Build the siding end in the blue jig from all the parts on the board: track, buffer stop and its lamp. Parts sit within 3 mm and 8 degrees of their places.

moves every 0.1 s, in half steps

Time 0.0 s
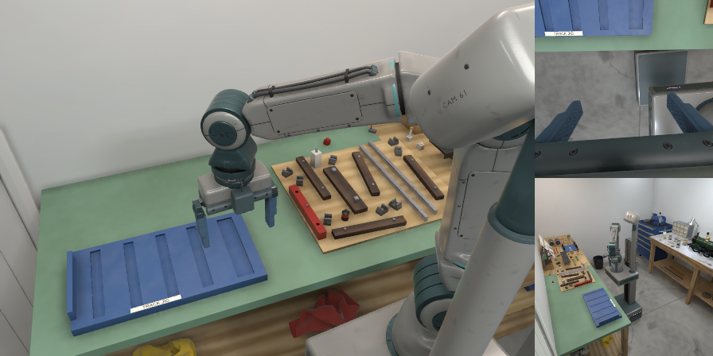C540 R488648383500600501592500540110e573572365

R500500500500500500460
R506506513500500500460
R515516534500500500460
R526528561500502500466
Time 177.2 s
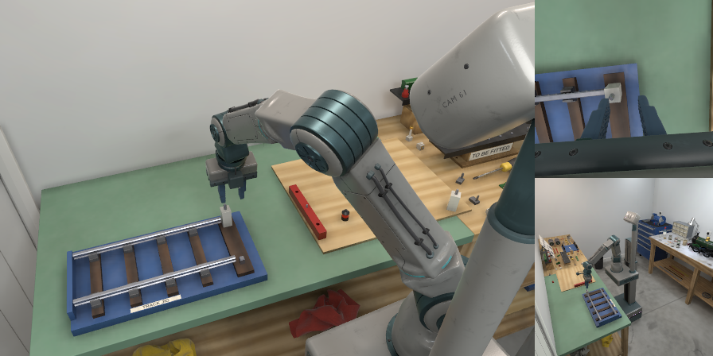C540 R481686451494598518595500531036e525590374

R599478513500514500500
R610492517500514498500
R612494517500516498500
R609498513500516500500
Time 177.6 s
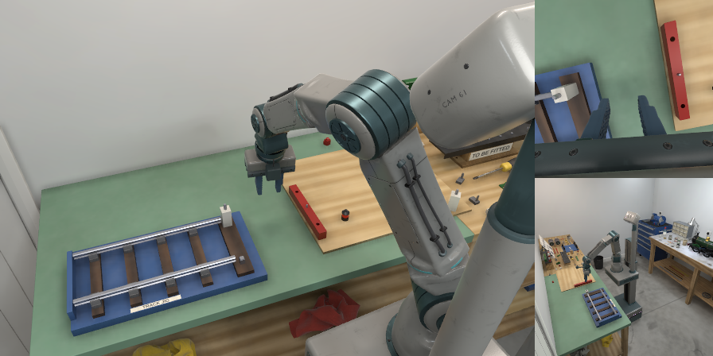C540 R505684455497598518598500519036e537582374

R612498515500516500500
R612498517500516498500e545482503
R610500515500514498500e541486504
R607500514500514500500e541486506
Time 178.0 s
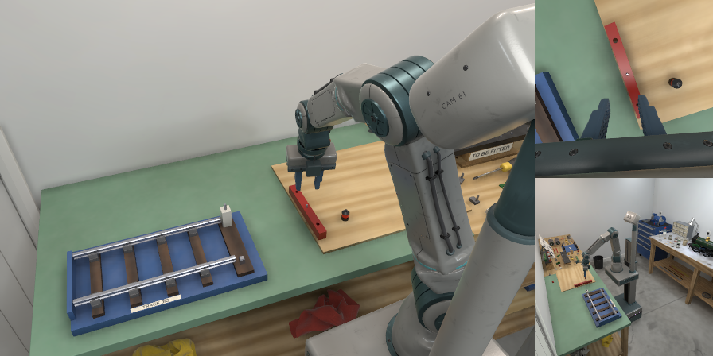C540 R529683458499598519600500508036e548578375

R612500515500516500500
R612500515500516498500
R610500515500516498500
R610500515500514500500
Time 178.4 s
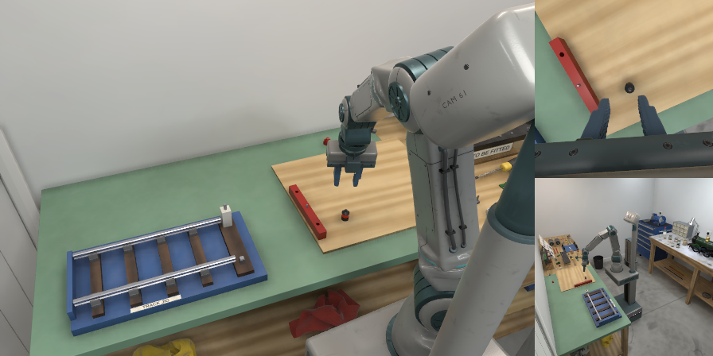C540 R554683461501598518600499496036e557575377

R610500515500514500500
R610500515500516500500
R608500516502516498500
R610500517502514498500
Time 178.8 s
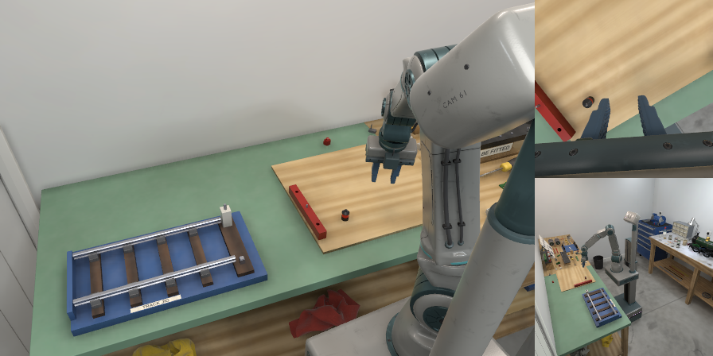C540 R578683464503598518599499485036e563575381

R610500517500514500500
R610502517500516500500e501510542
R610504515500516500500e500514549
R608506516502516500500
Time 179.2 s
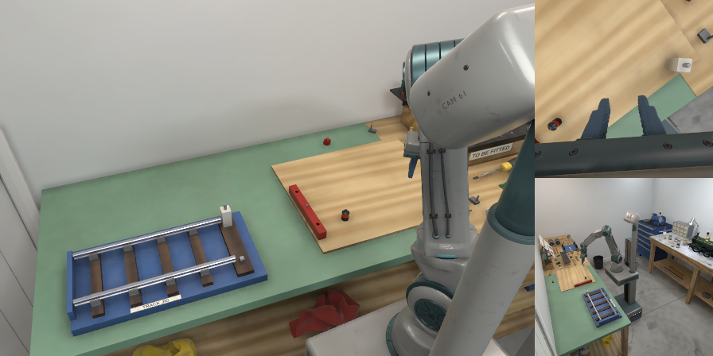C540 R602684467505598518596500474036e564577390

R610512515502516500500
R608520516500514498500
R601528514500514498500
R575536511500512500500
